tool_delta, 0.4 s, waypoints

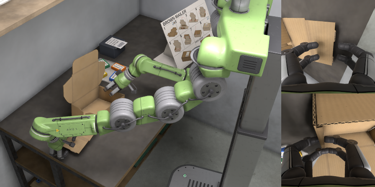R -158 1137 1299, -69 73 1, -39 -35 -85, 5, tips 18 -24 132, 18 -3 128, -18 5 132, -18 -4 132. L -317 1166 980, 19 88 43, -43 47 -77, 45, tips 18 31 130, 18 -31 131, -18 -31 131, -18 31 131. Base. Camera 1202, 0 66 75, 100 0 0

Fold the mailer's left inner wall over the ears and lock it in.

R500500501497500503495t501516491i499483485m500473481r500524480 L501507515506497502501t500500500i500500500m500500500r500500500 B500500500
